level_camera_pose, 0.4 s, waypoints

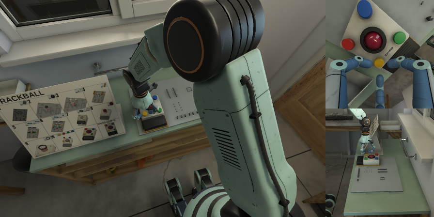R -89 622 379, 1 100 0, 38 -1 -93, 38, tips 0 -27 132, 23 13 132, -23 14 132. Base. Head -17 57. Camera 698, 0 84 54, 100 0 0
R478655345501600500538499407038t500500500i500500500m500500500 B500500500 E500500

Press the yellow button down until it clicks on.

R478653345501600499538499407038t500499500
